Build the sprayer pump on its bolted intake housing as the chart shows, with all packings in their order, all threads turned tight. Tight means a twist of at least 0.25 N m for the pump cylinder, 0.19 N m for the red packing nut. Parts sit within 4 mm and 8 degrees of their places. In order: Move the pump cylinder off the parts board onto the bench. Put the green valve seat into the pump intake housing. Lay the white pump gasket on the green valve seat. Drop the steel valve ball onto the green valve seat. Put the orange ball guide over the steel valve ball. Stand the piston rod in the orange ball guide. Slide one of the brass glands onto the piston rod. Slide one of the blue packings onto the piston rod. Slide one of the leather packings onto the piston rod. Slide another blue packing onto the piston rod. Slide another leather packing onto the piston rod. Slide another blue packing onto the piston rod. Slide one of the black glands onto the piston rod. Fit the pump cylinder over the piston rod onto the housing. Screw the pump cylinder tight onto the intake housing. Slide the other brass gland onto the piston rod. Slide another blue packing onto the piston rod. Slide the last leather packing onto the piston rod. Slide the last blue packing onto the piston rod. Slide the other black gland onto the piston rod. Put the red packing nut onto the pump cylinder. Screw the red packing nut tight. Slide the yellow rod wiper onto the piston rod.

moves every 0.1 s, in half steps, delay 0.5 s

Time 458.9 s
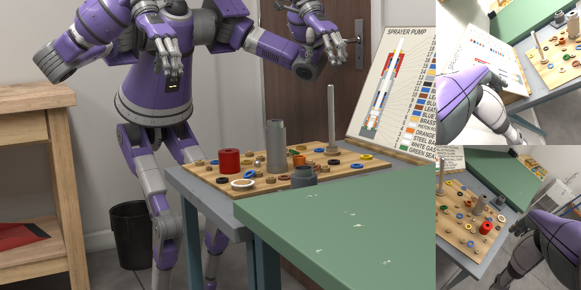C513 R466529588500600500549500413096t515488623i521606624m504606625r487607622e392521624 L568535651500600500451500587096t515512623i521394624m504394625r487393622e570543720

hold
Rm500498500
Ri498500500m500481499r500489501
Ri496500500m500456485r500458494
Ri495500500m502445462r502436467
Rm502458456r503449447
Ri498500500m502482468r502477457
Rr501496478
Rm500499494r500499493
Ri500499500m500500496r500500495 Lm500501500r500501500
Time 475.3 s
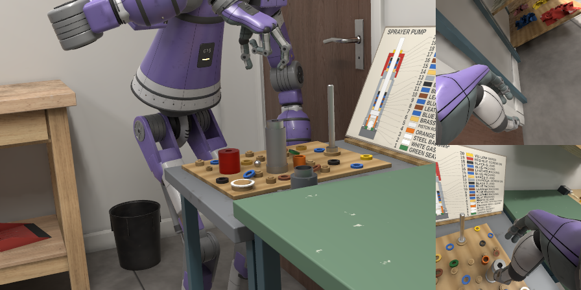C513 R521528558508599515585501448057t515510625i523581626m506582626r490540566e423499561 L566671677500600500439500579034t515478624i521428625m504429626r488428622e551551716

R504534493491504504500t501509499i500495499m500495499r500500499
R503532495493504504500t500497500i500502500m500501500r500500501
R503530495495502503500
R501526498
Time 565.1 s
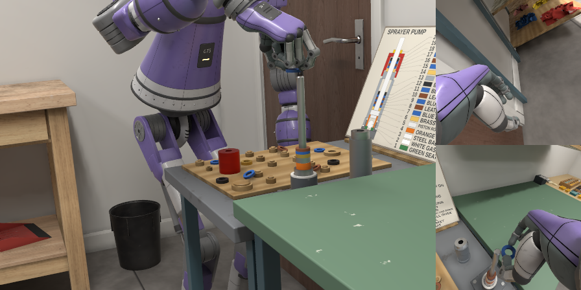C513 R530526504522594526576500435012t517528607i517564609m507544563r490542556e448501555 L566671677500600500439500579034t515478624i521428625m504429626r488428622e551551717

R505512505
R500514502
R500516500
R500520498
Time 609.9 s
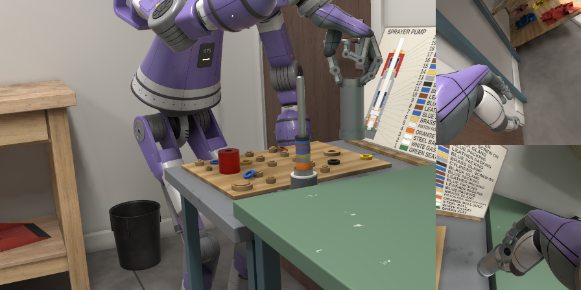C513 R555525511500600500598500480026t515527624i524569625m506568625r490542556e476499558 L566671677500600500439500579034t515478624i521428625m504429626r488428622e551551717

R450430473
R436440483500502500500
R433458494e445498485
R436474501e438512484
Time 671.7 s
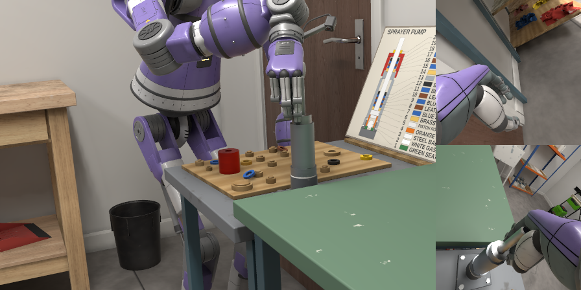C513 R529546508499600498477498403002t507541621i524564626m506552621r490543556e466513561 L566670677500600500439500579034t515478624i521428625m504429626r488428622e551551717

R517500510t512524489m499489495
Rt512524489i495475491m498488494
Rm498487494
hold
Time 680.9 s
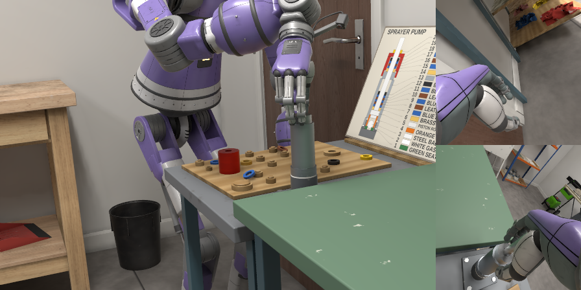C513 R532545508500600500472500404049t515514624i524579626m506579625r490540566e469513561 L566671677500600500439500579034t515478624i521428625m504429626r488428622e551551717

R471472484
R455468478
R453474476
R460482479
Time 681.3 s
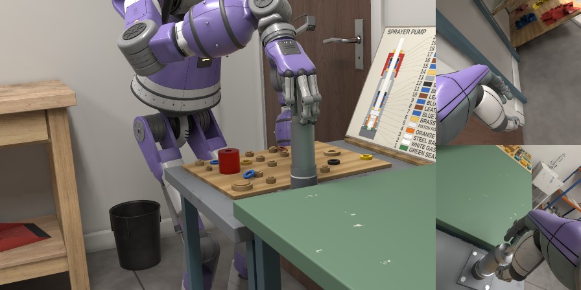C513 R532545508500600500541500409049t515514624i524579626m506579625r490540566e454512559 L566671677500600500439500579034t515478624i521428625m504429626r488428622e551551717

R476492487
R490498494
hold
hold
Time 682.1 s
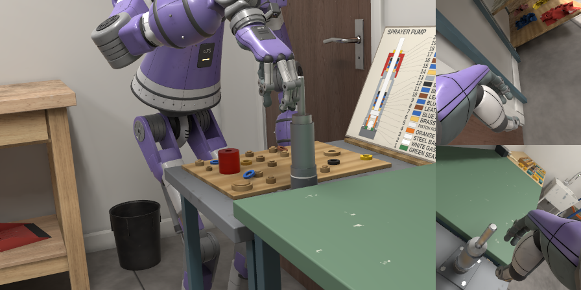C513 R521538502500600500544499410049t515514624i524579626m506579625r490540566e445508558 L566671677500600500439500579034t515478624i521428625m504429626r488428622e551551717

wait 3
Ri500501500
Rt500496501i498506501m499491496
Rt500486501i496516501m499475482
Rt501479500i494521499m500467463
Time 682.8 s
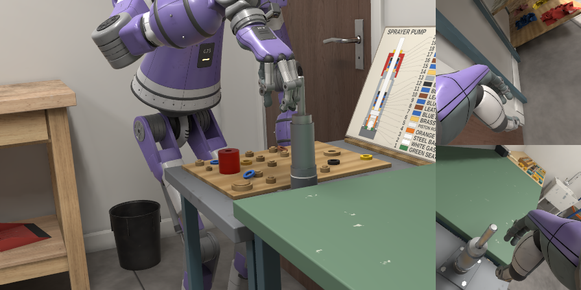C513 R522538502500600500544500410050t515514624i524579626m506579625r490540566e445508558 L566671677500600500439500579034t515478624i521428625m504429626r488428622e551551717

Rt500479498i494519497m501476457
Rt500486498i495512497m501490469
Rm501497488
Rm500500495
hold
R495502505500498500500t500504501i500496501
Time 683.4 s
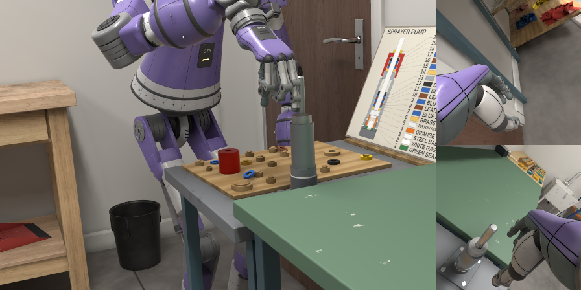C513 R522538502500600500544500410063t515495625i518600625m506545590r490540566e445508558 L566671677500600500439500579034t515478624i521428625m504429626r488428622e551551717

R484510518502494500500t500509501i500490502m500500499
R476520535501490498500t500513501i500489501
R474530554503488497500t500512499i500487497
R479538567503486497500t500511494i500488491
R485540572503486497500t500511487i500487484
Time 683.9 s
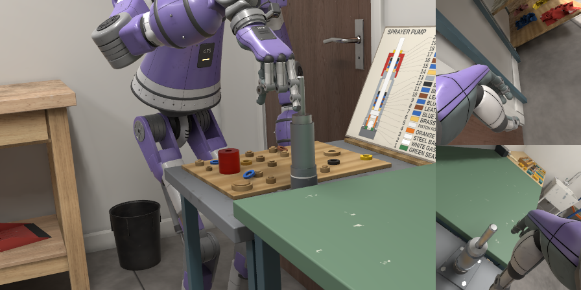C513 R521538503500600500544500410071t515489623i515605624m506544575r490540566e445509558 L566671677500600500439500579034t515478624i521428625m504429626r488428622e551551717

R487540571503488497500t501511484i501489486e449506519
R487540573503488497500t501509487i501489491
R489540575503486497500t501506493i501496497
R491540572503486497500i500497500
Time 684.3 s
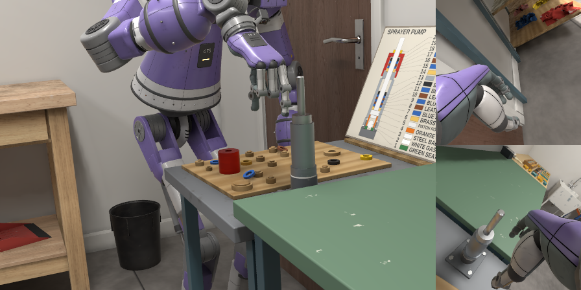C513 R517543511502600501550500414049t515503624i515590624m506544574r490540566e434512561 L566671677500600500439500579034t515478624i521428625m504429626r488428622e551551717

R489540573505488497500t500504500
R489540573505488497500t500503500i501496499m500500499
R489540575503486497500t499500500i500499499m500499500
R491538572503486497500t500501500i500498499m500499500
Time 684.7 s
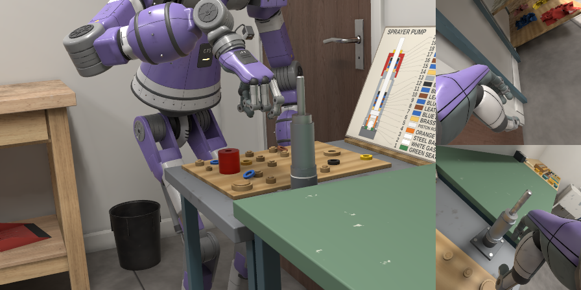C513 R514551526504600503558500419028t516516607i516575608m506544574r490540566e425513566 L566671677500600500439500579034t515478624i521428625m504429626r488428622e551551717

R489540573503488497500t501505499i501494499m500500498r500500498
R489540573503488497500t501502500i500500501m500501500r500500501
R489540573503488497500r500500501
R489540573503486497500i499504501
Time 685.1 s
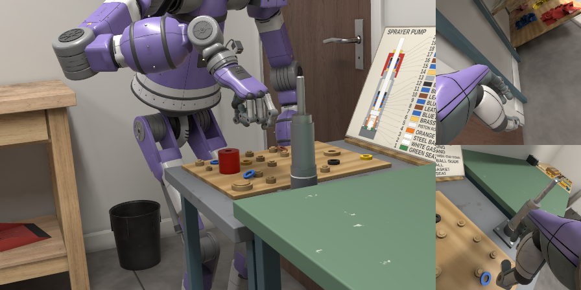C513 R512560542506600506566501424022t516520606i517572607m506544574r490540566e418515570 L566671677500600500439500579034t515478624i521428625m504429626r488428622e551551717

R492542568503488497500m500500501
R494544553501490498500e491512515
R495546538501494498500
R497542519
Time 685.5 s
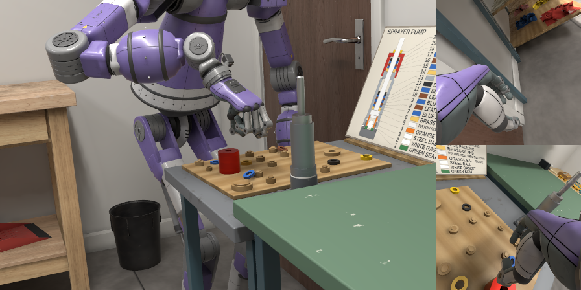C513 R510569559508599509573500432020t517523606i517570608m506544573r490540566e413517574 L566671677500600500439500579034t515478624i521428625m504429626r488428622e551551717

R498532509502498500500
R500516502
hold
hold
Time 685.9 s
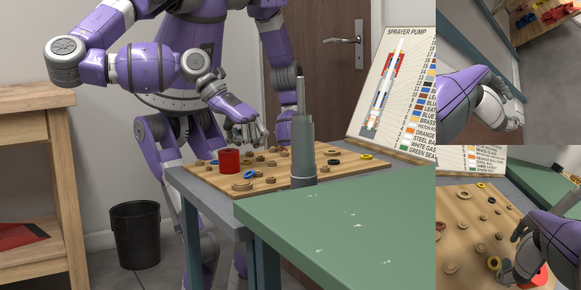C513 R509578571509599510578500437021t517522606i517572608m506544574r490540566e411519578 L566671677500600500439500579034t515478624i521428625m504429626r488428622e551551717

R498508499498500500500t500501500i500498500
R498516499t500505500i500495500
R498514500
Ri500495500
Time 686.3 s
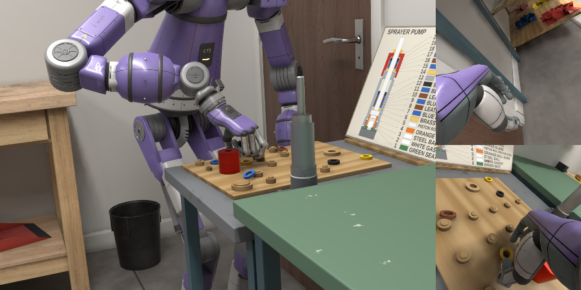C513 R509582572509599511578500438021t517522606i517572608m506544574r490540566e411521579 L566671677500600500439500579034t515478624i521428625m504429626r488428622e551551717

Ri501495500
Ri501495500
Rt501502500i501495500
Rt500501500i500499500
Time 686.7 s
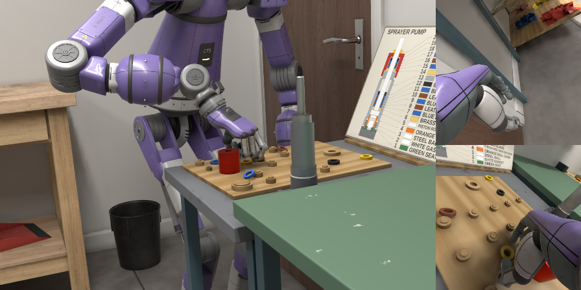C513 R509584572509599511578500438017t517524606i517569608m506544574r490540566e411522580 L566671677500600500439500579034t515478624i521428625m504429626r488428622e551551717

Rt500502499i500498498m500500499r500500499
R500498500t500504498i500496497m500500497r500500497
R500488500t500504498i501494497
R501472496t500505498i501493498m500500497r500500497
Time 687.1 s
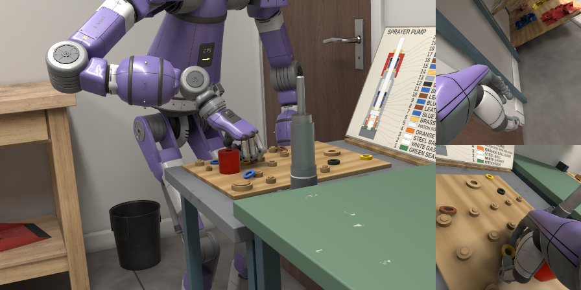C513 R508584572509599511578500438012t517527606i518564608m506544574r490540566e411522580 L566671677500600500439500579034t515478624i521428625m504429626r488428622e551551717

R507450480m500500497r500500497
R513430462i501493497m500500497r500500497
R519420442m500500497r500500497
R523420433500502500500
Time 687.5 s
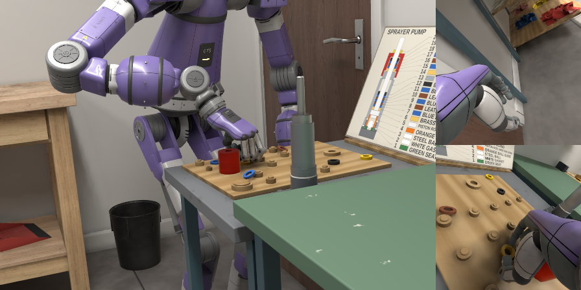C513 R508583572509599511578500438011t517528607i518564608m506544572r490540564e410521579 L566671677500600500439500579034t515478624i521428625m504429626r488428622e551551717

R524420428m500500497r500501497
R524418428
R523416426m500500497r500501498
R523418426500502500500
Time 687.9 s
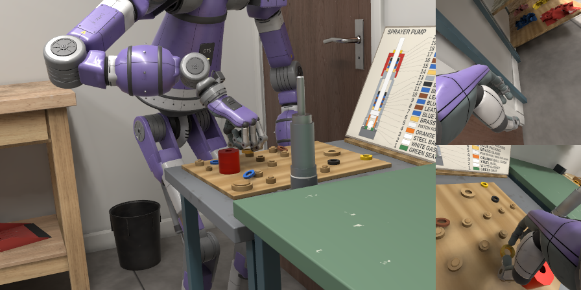C513 R511570565509599510578500438011t517528607i517564609m506544568r490540560e412516575 L566671677500600500439500579034t515478624i521428625m504429626r488428622e551551717

R523420426m500501498r500501499
R523418426
R524420428500502500500e546476470
R524422428m500500499r500501499
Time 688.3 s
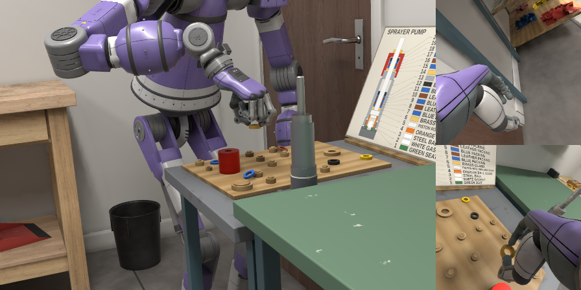C513 R515555551509599510578500437011t517528607i517564608m506544566r490541558e417511568 L566671677500600500439500579034t515478624i521428625m504429626r488428622e551551717

R525428424
R527436415
R529462407498502500500
R530486404
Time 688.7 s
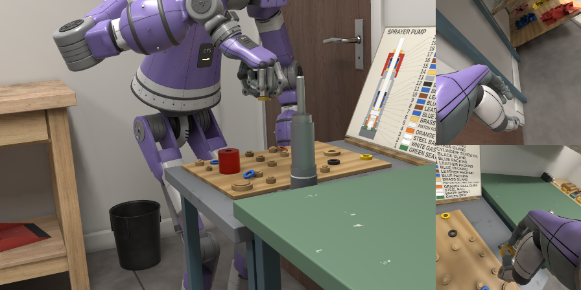C513 R520538536509599511577500436012t517528607i517564608m506545563r490542557e426507562 L566671677500600500439500579034t515478624i521428625m504429626r488428622e551551717

R526508422
R517516444
R507514471
hold
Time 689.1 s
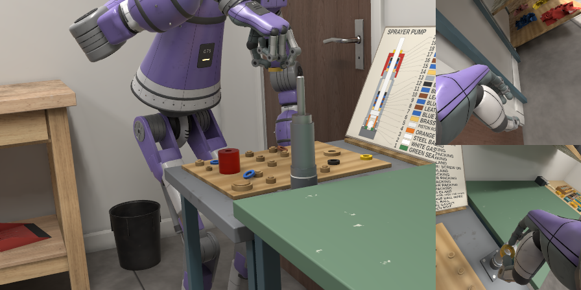C513 R525524519509599511577500436012t517528607i517564608m506545563r490543556e440503557 L566671677500600500439500579034t515478624i521428625m504429626r488428622e551551717

hold
hold
R508502506503502497500
R514504513507502494500
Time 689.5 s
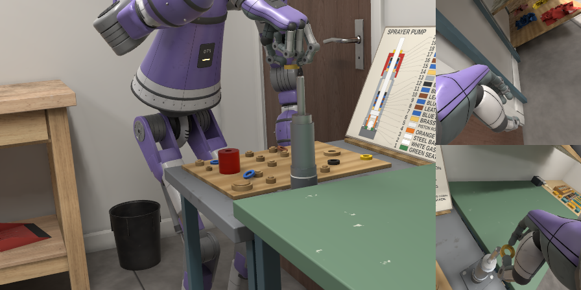C513 R529525505509599511576500435012t517528607i517564608m506545563r490543556e449501555 L566671677500600500439500579034t515478624i521428625m504429626r488428622e551551717

R516506517509500494500
R514508515507500494500
R508510508
R501514504
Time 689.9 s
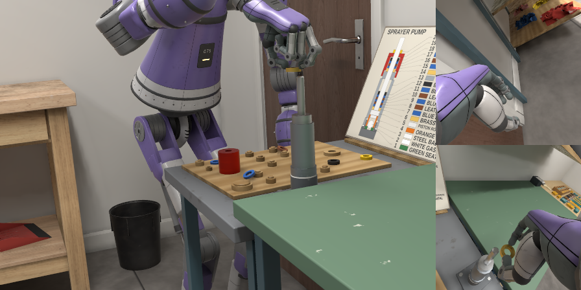C513 R529525504509599510576500435012t517528607i517564608m506545563r490543556e449502556 L566671677500600500439500579034t515478624i521428625m504429626r488428622e551551717

R500514500
R500516500502500500500
R500524498507500494500
R498534499514500488500
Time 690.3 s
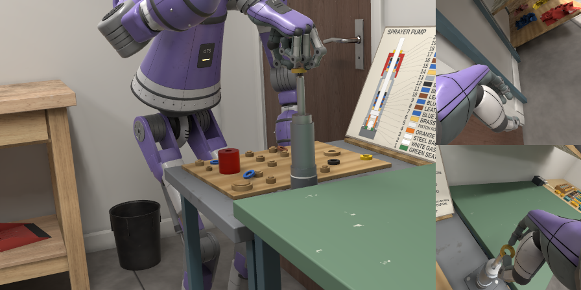C513 R533527507513598515576500435012t517528607i517564608m506545563r490543556e450503556 L566671677500600500439500579034t515478624i521428625m504429626r488428622e551551717

R498554499516500488500
R500566498512500489500
R500558500507500494500
R500536500503500497500
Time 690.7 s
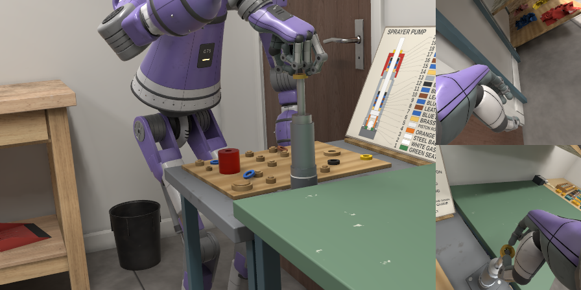C513 R533530508514598516576500435012t517528607i517564608m506545563r490543556e449505557 L566671677500600500439500579034t515478624i521428625m504429626r488428622e551551717

R500516502
hold
R500500500
Rt499505497
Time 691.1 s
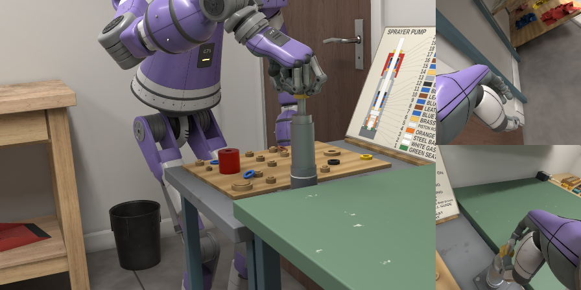C513 R533541508521594525576500435012t517528607i518564608m506545563r490543556e449511559 L566671677500600500439500579034t515478624i521428625m504429626r488428622e551551717

Rt499504498i501495498
R500502500t500501499i500498499
R500504500t500499500i500501500e498496499
Rt500498500e498494499
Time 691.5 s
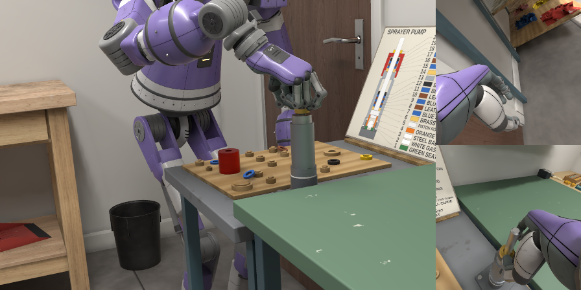C513 R533544508522594526576500435012t517528607i518564608m506545563r490543556e449512559 L566671677500600500439500579034t515478624i521428625m504429626r488428622e551551717

R500500498t500497500i500502500
R491498490t500494500i499507500m500499504r500499503
R481496480i499507499m500499506r500498506
R462494470500498500500m500500507r500498508
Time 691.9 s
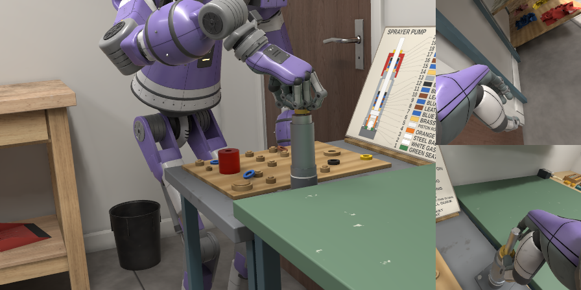C513 R533545508522594526576500435012t517528607i517564608m506545563r490543556e449512559 L566671677500600500439500579034t515478624i521428625m504429626r488428622e551551717

R443496469m500500506r500498506
R422502486498496500500m500500505r500499504
R410514512496492501500m500500504r500500502
R417526547497490503500
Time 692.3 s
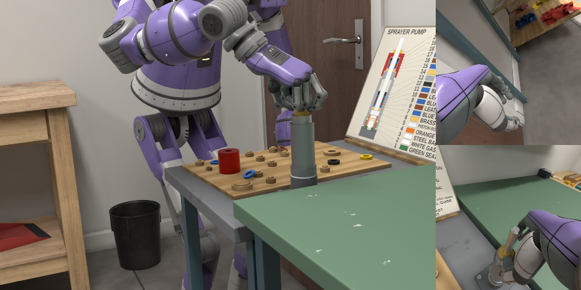C513 R532544506522594526576500435018t517523607i517569608m506544565r490542557e448511559 L566671677500600500439500579034t515478624i521428625m504429626r488428622e551551716

R432530576497490503500m500500501r500500501
R445532594497490503500e394496538
R450532597497488503500e402480536
R454532598499488502500
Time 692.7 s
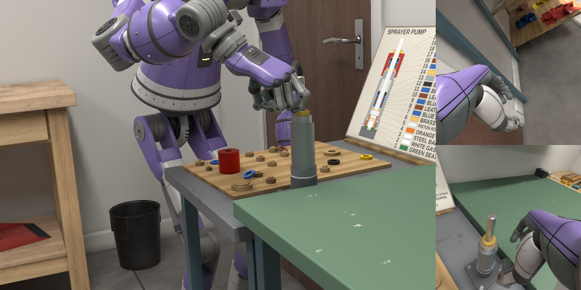C513 R516545503521594525578500437022t517521607i517572607m506544573r490540565e438511560 L566671677500600500439500579034t515478624i521428625m504429626r488428622e551551716

R455530595499490502500
R453532596499490502500
R452532596498488500500
R453532596498488500500
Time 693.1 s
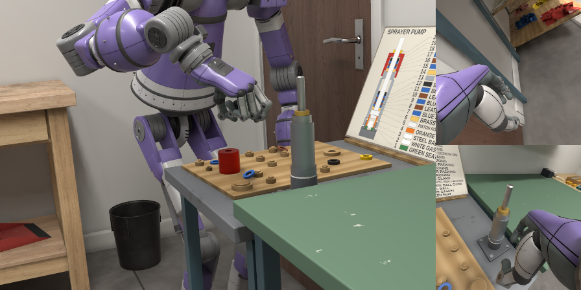C513 R505551518517596523582499442022t517521607i517572607m506544574r490540566e417510568 L566671677500600500439500579034t515478624i521428625m504429626r488428622e551551717

R454534598497490503500
R458534597497490503500
R464536595497490503500
R482542595499490502500
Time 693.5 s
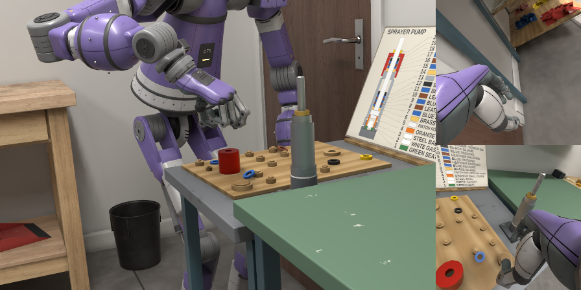C513 R494558541514597522586499450022t517521607i517572607m506544574r490540566e401499575 L566671677500600500439500579034t515478624i521428625m504429626r488428622e551551717

R502550594499490502500
R527556576499492502500
R539558550498496500500
R532556529
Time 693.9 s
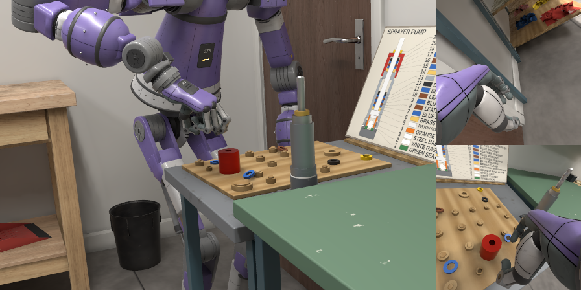C513 R486564559511597520589499455022t517521607i517572607m506544574r490540566e395482578 L566671677500600500439500579034t515478624i521428625m504429626r488428622e551551717

R515546513
R505526503
hold
R500500498
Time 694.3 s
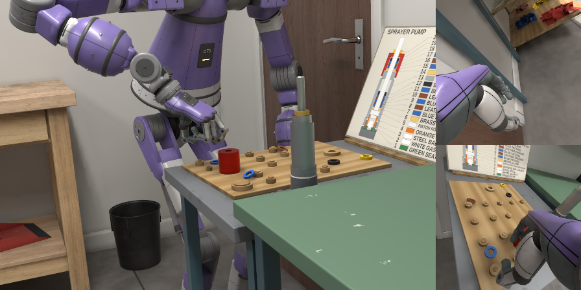C513 R489577577508598519592500461022t517521607i517572607m506544574r490540566e396496580 L566671677500600500439500579034t515478624i521428625m504429626r488428622e551551717

R500500498
R500502498500498500500t500503499i500497500
R500508500t500506499i500495500
R500512500
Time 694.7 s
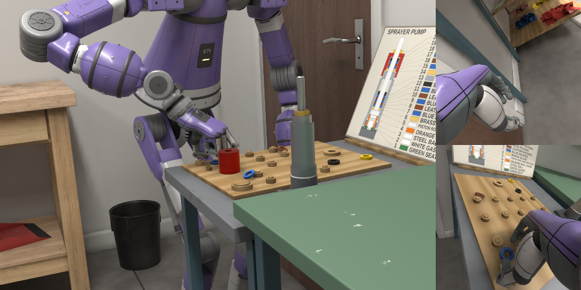C513 R491583579508598519592500461022t517521607i517572607m506544574r490540566e397503581 L566671677500600500439500579034t515478624i521428625m504429626r488428622e551551717

R500510500i500495500
Ri500495500
Ri501495500
Rt501502500i501495500
Rt500499500i500499500
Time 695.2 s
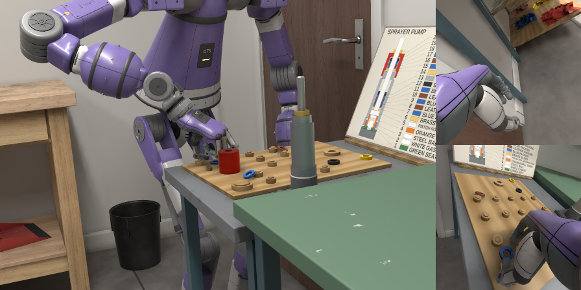C513 R491584579508598519592500462016t517525606i517569608m506544574r490540566e397504581 L566671677500600500439500579034t515478624i521428625m504429626r488428622e551551717

Rt500502499i500498498m500500499r500500499
Rt500505498i501496497m500500497r500500497
R500498500
R500486500t500505498i501494498m500500497r500500497
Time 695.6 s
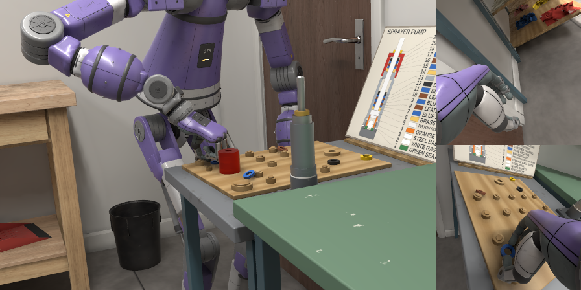C513 R491585578508598519592500462012t517527606i518564608m506544574r490540566e397505581 L566671677500600500439500579034t515478624i521428625m504429626r488428622e551551717

R501470496m500500497r500500497
R508442482500502500500m500500497
R519420467500504500500i501493497m500500497r500500497
R527406452500506500500
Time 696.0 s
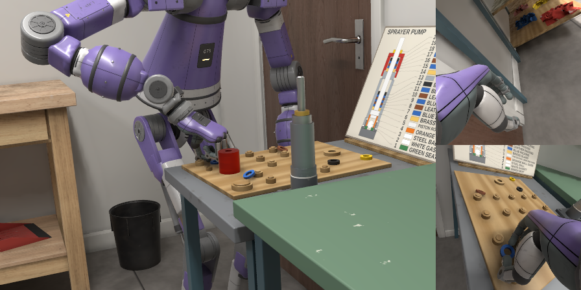C513 R491585578508598519592500462011t518528606i518564608m506544572r490540564e397505581 L566671677500600500439500579034t515478624i521428625m504429626r488428622e551551717

R530404445500508500500m500500497r500501497
R531402441500508500500
R531406443500506500500m500500497r500501498
R533406440500506500500
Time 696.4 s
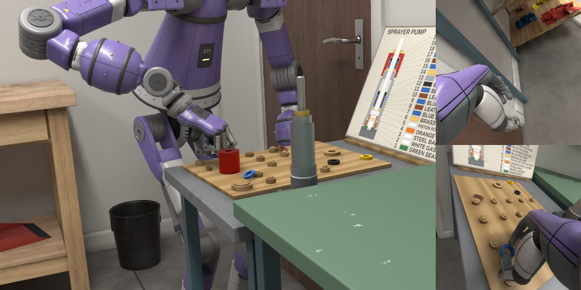C513 R492576576508598519592500461011t518528607i518564608m506544568r490540561e397498579 L566671677500600500439500579034t515478624i521428625m504429626r488428622e551551717

R533404440500508500500m500501498r500501499e529514476
R531404441500508500500
R530406439500508500500
R535414434500508500500r499501499
